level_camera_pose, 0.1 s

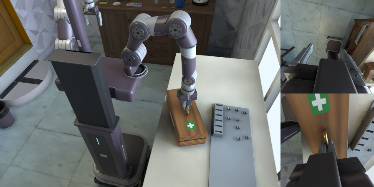R 191 916 767, 0 100 0, 99 0 12, 11. L -379 707 1400, 0 100 0, 96 0 -26, 94. Base. Camera 1045, -5 72 69, 100 7 0
R548729442500600500599500512011 L405677600500600500596500474094 B500500500

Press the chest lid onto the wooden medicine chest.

R548730442500600500599500512000
